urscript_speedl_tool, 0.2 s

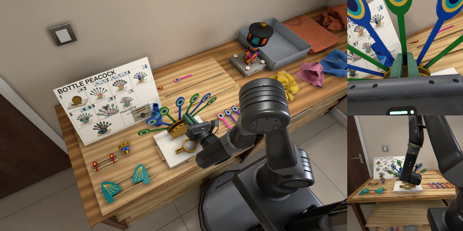R 73 798 496, -52 16 84, 83 34 45, 9. Base. Camera 944, 1 85 53, 100 -2 0

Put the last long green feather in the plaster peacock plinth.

speedl(in_tool([0.000, 0.000, 0.000, 0.00, 0.00, 0.00]), a=5)
rq_move(209)
set_base([0.000, 0.000, 0.00])
